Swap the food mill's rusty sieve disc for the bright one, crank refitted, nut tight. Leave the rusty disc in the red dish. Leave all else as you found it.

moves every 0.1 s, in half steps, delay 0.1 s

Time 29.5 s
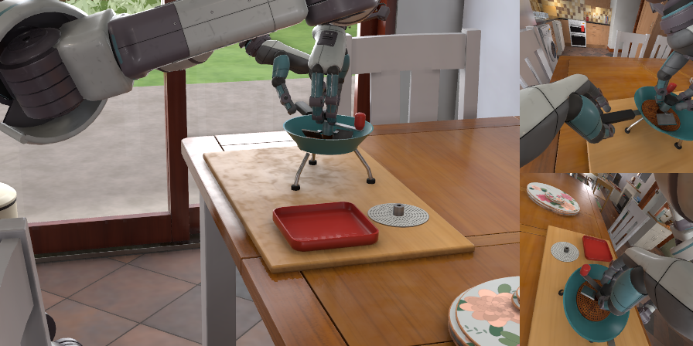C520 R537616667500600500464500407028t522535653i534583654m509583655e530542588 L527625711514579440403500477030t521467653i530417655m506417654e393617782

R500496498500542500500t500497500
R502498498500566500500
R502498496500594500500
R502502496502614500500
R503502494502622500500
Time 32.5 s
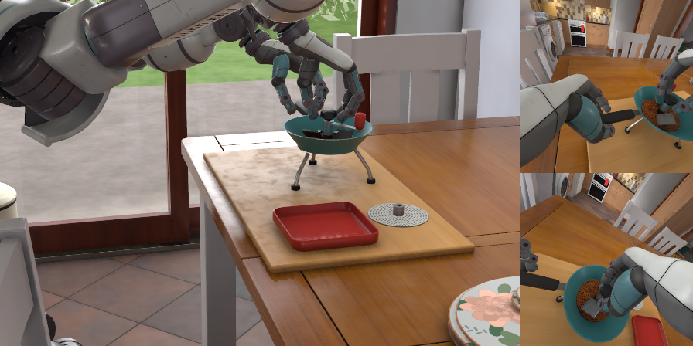C520 R536615667499600502599501486035t521530653i534586654m509586655e517521561 L527625711514579440403500477030t521467653i530417655m506417654e393617782

R502498502496624500500e507482627
R500498502496620502500
R498500500496584502500
R500500500498538502500
hold
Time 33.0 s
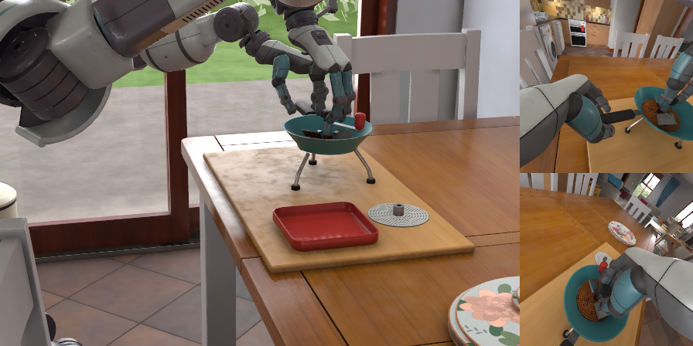C520 R537615668500600501542501409035t521530653i534586654m509586655e518517589 L527625711514579440403500477030t521467653i530417655m506417654e393617782

R498498498498500500500
hold
R500500502m500498500
R502504502t500504500i500496500m500495500
R500506500m500495500
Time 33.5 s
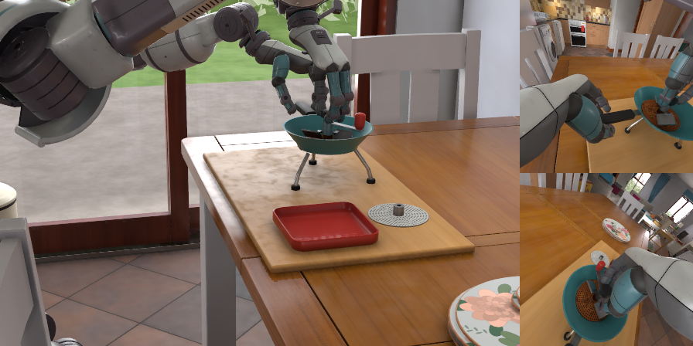C520 R537615667500600500539500408035t521530653i534586654m509586655e518517590 L527625711514579440403500477030t521467653i530417655m506417654e393617782

Rt500504500i500496500m500494500
Rt500503500i500496500m500500499
R500500500500494500500t500503500i500496500
R500500500500484500500t500503500i500501500
R500500500500460500500t500501500i499498500m500498500e500502472
